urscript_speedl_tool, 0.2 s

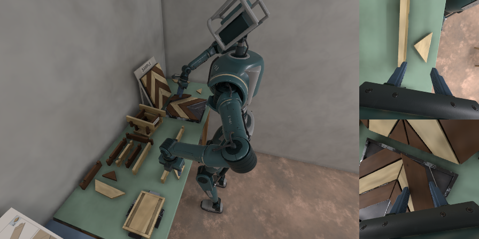R -15 770 1245, -28 94 -20, -31 11 94, 47. L -42 759 511, 6 99 13, 90 1 -43, 56. Base. Camera 837, -1 64 77, 100 2 0

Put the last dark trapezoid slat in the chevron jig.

speedl(in_tool([-0.004, 0.037, 0.018, 0.18, -0.04, -0.49]), a=5) # right
rq_move(165) # right
speedl(in_tool([0.000, 0.000, 0.000, 0.00, 0.00, 0.00]), a=5) # left
rq_move(125) # left
set_base([0.000, 0.000, 0.00])
